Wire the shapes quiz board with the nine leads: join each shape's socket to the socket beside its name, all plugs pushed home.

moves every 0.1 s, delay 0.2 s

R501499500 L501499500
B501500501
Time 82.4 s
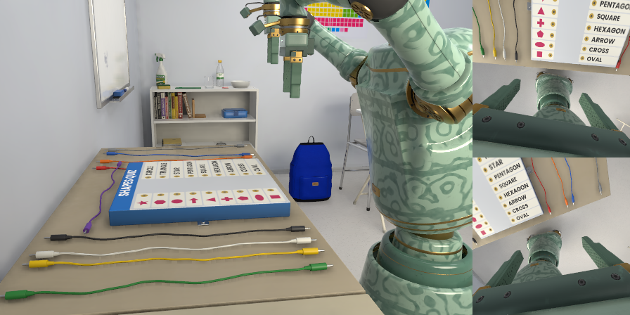C515 R528511555499600500499500600110e558480616 L532526479500600501499499600110e555478410

B503499504
R500500500 L500500500 B505498508
B508498512
B511497516
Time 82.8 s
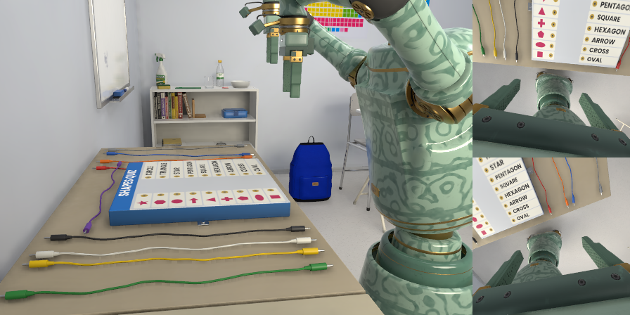C515 R526511554499600500498500600110e555480616 L531525478499600501497499600110e555478409

B513497520
B515496524
B517495526
B519495528
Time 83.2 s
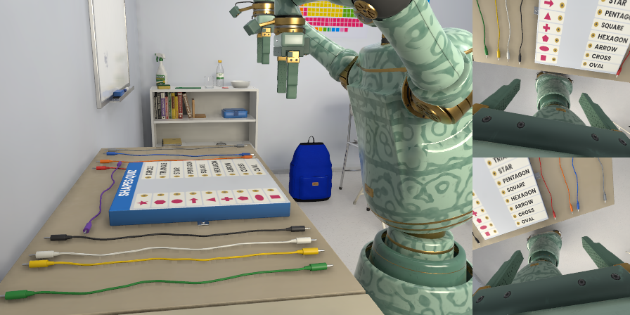C515 R518511549500600500492500600110e543480612 L528525473499600501491499600110e555478406

B521495530
B521495531
B522495533
B522495534
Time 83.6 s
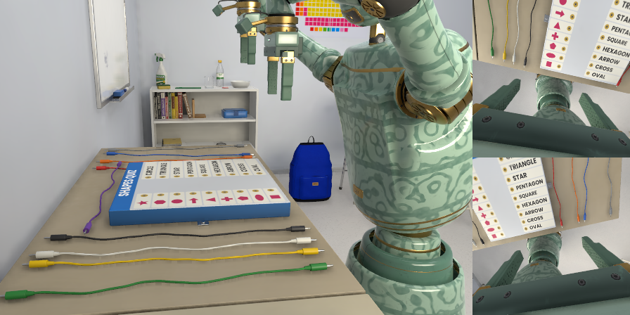C515 R506511539500600500483500598110e526480605 L522526465499600501482499598110e556478401

B522494533
B521494532
B521495531
B520495529
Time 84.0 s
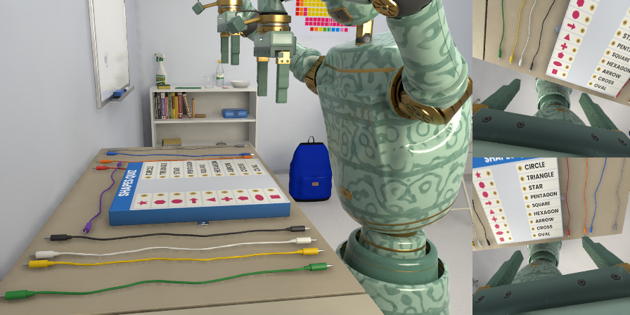C515 R493511528500600500472500596110e506480594 L518525456499600500472499596110e558478395

B518496527
B516496525
B514496521
B513496519
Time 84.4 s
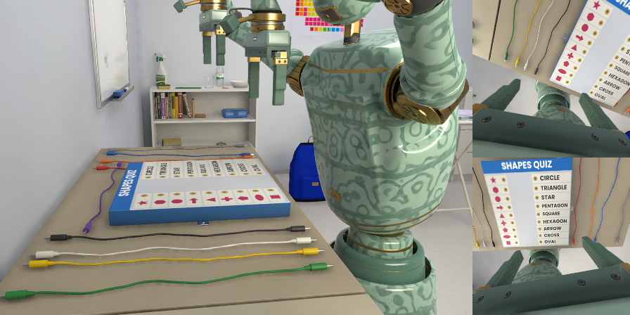C515 R484511517500600500464500593110e491480585 L515526447499600500464499593110e560478390

B510497515
B507498511
B505499507
hold
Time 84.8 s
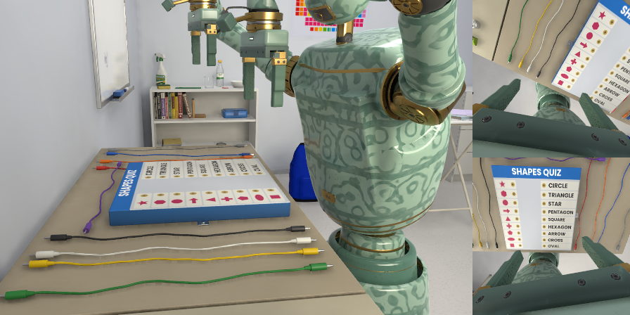C515 R479511511500600500460500592110e483480579 L513526443499600500460499591110e561478388

hold
hold
hold
hold
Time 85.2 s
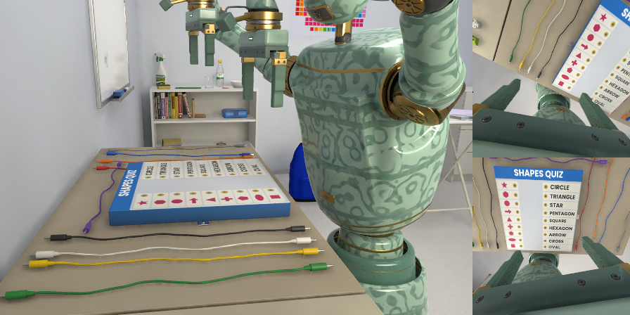C515 R479511510500600500459500591110e482480578 L513525442499600500459499591110e561478387

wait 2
R502500499499499499500
R503501496498498499500
R504503494497497498500e499502501
R505503492495496497500e500501502
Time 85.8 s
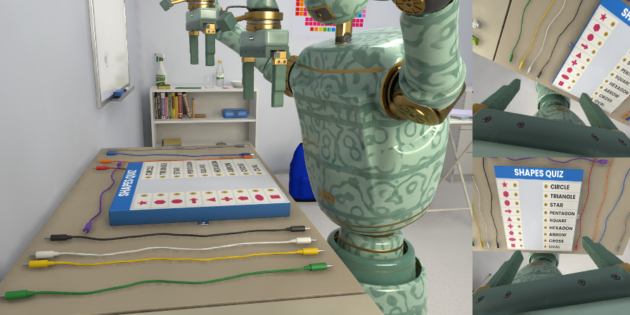C515 R479511510501600499459502591110e482481578 L513525442499600500459499591110e561478387

R507503490494495496500e499503502
R509504488492494495500e498504501
R511504484490493494500e497506502
R514502482489494492500e497506502
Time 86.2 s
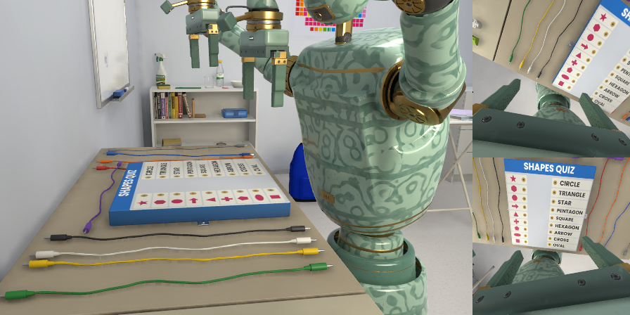C515 R482513506506599491453511587110e482482579 L513526442499600500459499591110e561478387

R516501480488494491500e497507503
R518499478486494490500e496509503
R521496475483495488500e496509503
R523492474482497485500e497509505
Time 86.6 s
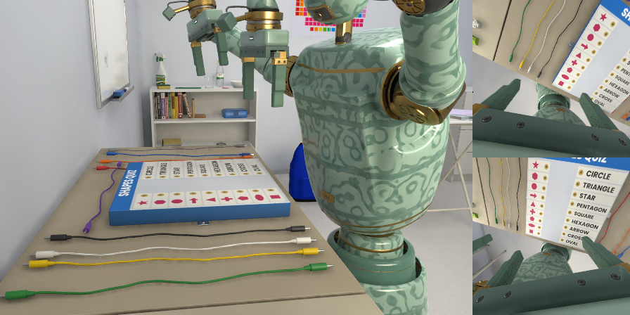C515 R488514497520595476447531579110e480485579 L513526442499600500459499591110e561478387

R525487473481499483500e497509504
R524482472480501482500e496511504
R521476472479503480500e496512505
R518470472478505478500e496513505
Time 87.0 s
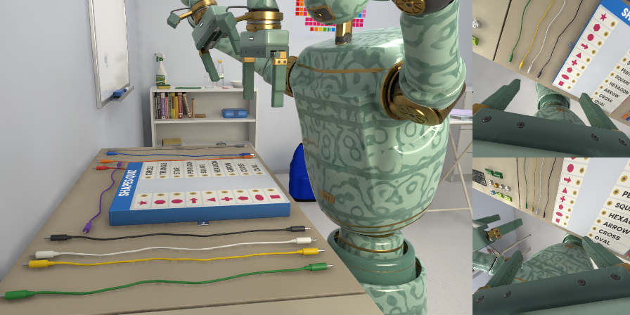C515 R499510485542578453455563564110e478489580 L513525442499600500459499591110e561478388

R513465473479508475500e496513504
R505461475480512473500e497512504
R495459477481515471500e497514506
R485459480483517469500e497515505
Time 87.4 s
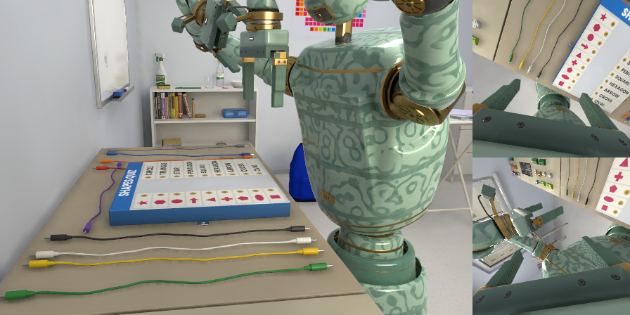C515 R505496473557541429488590543110e477493582 L513525442499600500459499591110e561478388

R473462483485520468500e496515505
R461468486488522466500e497514505
R452475490492524464500e499511506
R443485494495526463500e499511505
